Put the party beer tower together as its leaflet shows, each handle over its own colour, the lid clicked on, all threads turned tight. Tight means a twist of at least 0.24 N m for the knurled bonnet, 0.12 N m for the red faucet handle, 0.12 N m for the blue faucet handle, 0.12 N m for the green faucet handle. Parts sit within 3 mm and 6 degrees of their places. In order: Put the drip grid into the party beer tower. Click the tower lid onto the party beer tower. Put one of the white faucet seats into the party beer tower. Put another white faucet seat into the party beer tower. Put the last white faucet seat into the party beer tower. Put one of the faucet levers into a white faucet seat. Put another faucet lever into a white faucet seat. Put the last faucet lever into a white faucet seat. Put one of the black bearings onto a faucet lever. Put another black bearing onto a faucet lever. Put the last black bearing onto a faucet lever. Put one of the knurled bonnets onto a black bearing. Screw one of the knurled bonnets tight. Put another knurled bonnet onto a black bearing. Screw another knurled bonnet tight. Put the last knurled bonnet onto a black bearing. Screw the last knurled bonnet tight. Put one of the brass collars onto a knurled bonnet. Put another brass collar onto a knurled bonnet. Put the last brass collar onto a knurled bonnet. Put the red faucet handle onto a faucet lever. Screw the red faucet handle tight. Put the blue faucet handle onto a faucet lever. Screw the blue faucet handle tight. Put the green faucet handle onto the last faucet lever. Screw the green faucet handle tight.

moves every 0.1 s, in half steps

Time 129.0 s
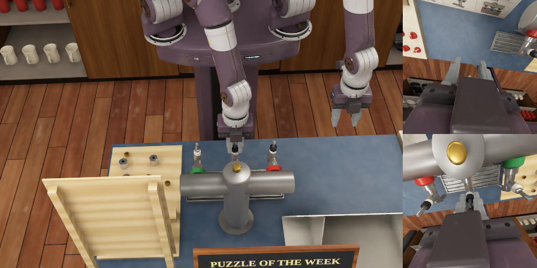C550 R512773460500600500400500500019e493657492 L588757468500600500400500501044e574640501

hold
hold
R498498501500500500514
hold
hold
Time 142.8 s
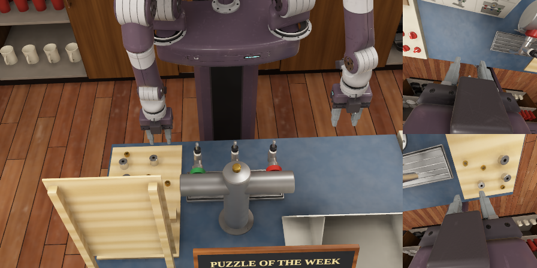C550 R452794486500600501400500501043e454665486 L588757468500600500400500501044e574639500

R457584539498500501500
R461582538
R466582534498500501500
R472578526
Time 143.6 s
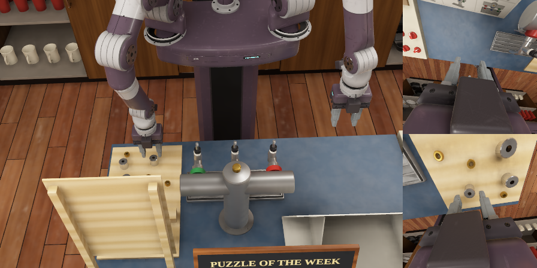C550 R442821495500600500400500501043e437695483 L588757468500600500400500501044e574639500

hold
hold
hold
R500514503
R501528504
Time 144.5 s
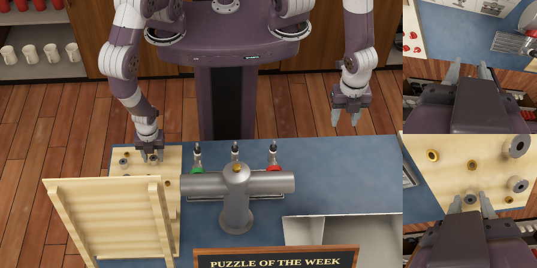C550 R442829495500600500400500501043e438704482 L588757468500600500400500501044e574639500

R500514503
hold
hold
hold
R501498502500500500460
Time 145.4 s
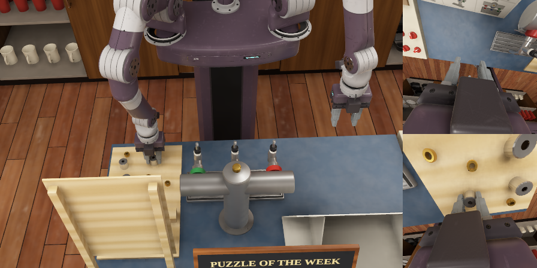C550 R442831495500600500400500501028e437706483 L588757468500600500400500501044e574639500

R500498500499500498490
hold
hold
hold
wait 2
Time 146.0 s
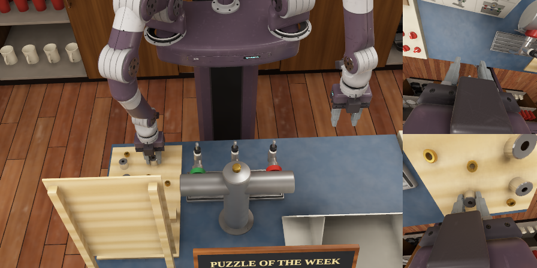C550 R442831495500600500400500501028e437706483 L588757468500600500400500501044e574639500

R501478502
R506454501500496500500
R521432494500484500500
R539418488500470500500
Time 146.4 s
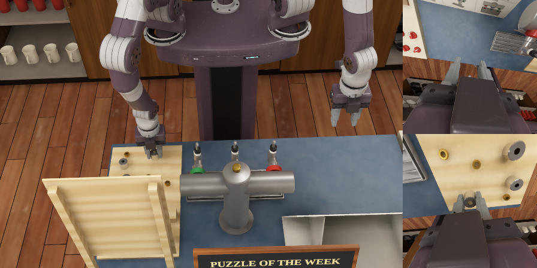C550 R445820494500600499400500493028e440697482 L588757468500600500400500501044e574639500

R552418482500462500500
R564422478500458500500
R570426476502454499500
R572428475502450499500
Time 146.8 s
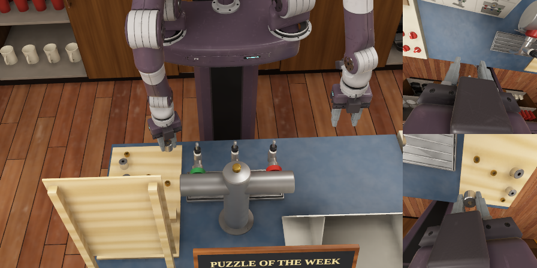C550 R460803489499600500408499461028e458679481 L588757468500600500400500501044e574639500

R572428475500450497500
R572428475500448497500
R572430475502448499500
R570430473502450499500e557434521 Le498500501
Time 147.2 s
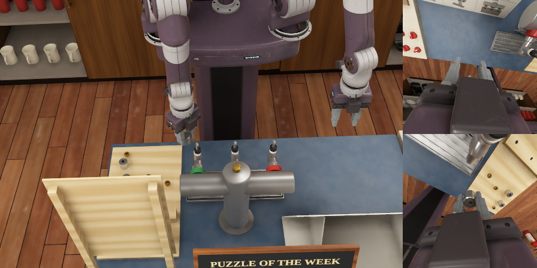C550 R476787483500600500429499429028e474663488 L588757468500600500400500501044e574639500

R570428473502452499500e550436522 Le498500501
R572430472500454500500
R573434473500454500500
R579436474500452500500
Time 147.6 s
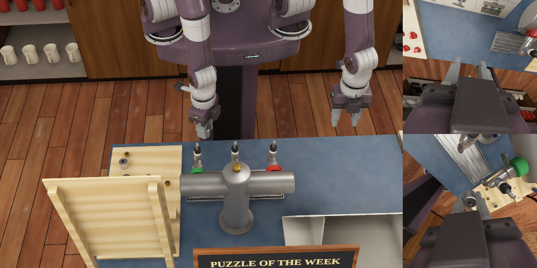C550 R492773477499600500458499409028e483650495 L588757468500600500400500501044e574640500

R582440472502450499500
R585444469502448499500
R588452467500444497500
R593458466500442497500
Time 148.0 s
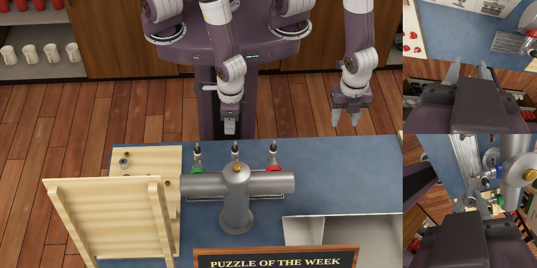C550 R511761471499600500497500400028e490645501 L588757468500600500400500501044e574640500

R593464466500444497500
R595470466499446498500
R594484468499450498500
R585496469499454498500
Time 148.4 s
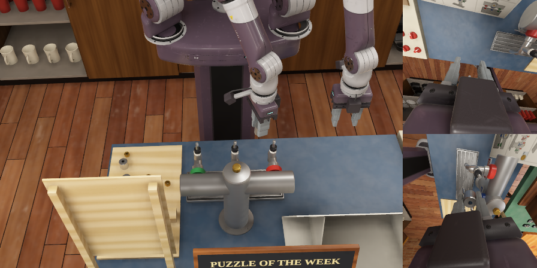C550 R532757463499600500535500406028e499648500 L588757468500600500400500501044e574639500

R566504477500464497500
R542508485500476497500
R521506494499486498500
R506502498
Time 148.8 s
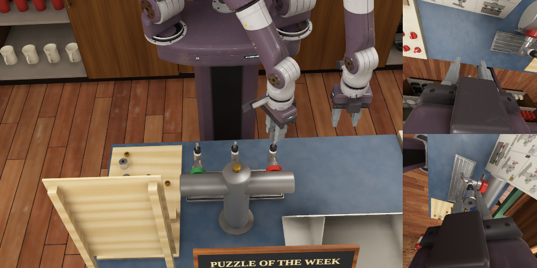C550 R540758460500600500550500413028e505654498 L588757468500600500400500501044e574639500

hold
hold
hold
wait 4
R495498504
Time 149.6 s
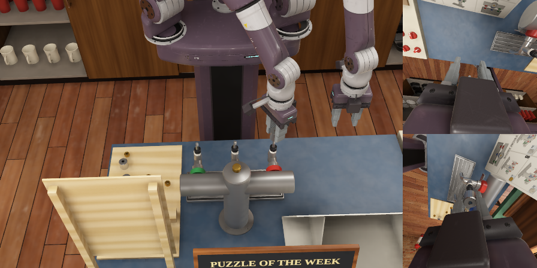C550 R540758460500600500550500413028e505654498 L588757468500600500400500501044e574639500

hold
hold
hold
R498500501
R498504501
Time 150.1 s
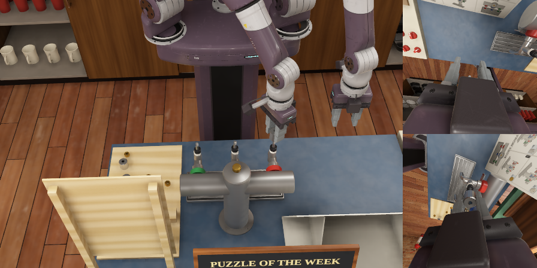C550 R540759460500600500550500413028e505654498 L588757468500600500400500501044e574639500

R498506501
R498508501
R497508502
R497508502
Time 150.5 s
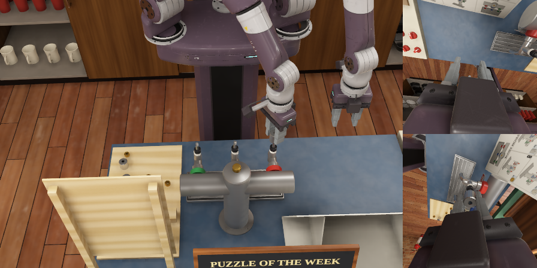C550 R540761460500600500550500413028e505655497 L588757468500600500400500501044e574639500

R498508504
R498508504
R497510502
R498510501
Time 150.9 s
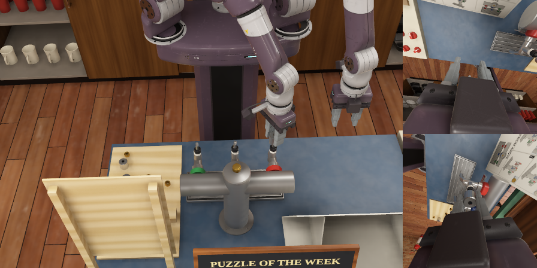C550 R539763460500600500550500413028e506657496 L588757468500600500400500501044e574639500

R498508501
R498508501
R497508502
R497508502
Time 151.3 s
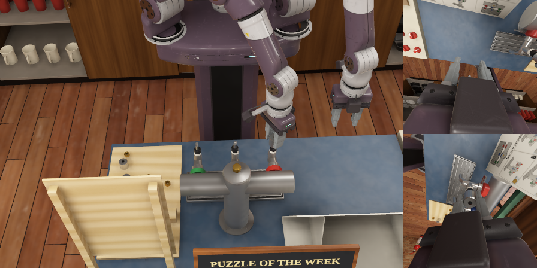C550 R540766460500600500550500413028e506658496 L588757468500600500400500501044e574639500

R498508504
R500508503
R498508501
R498508501
